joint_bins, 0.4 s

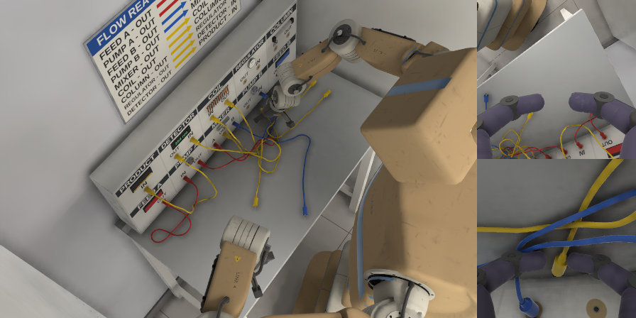R joints 69 35 -113 65 -38 -27 62, 499 -406 3, 38 -24 -89, 53 85 0, 18, tips 0 -17 130, 0 17 131. L joints 104 32 -102 125 -73 1 43, 334 180 231, 9 -11 -99, 77 64 0, 22, tips 0 20 130, 0 -19 131. Torso joints 660. Base. Camera 134 492 1390, 25 -44 -86, -93 -35 -9

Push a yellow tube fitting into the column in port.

127 126 128 125 129 129 127 39 128 127 128 128 128 128 128 128 128 128 128 128 128 45 128 128 128 128 128 128 128 128 128 128
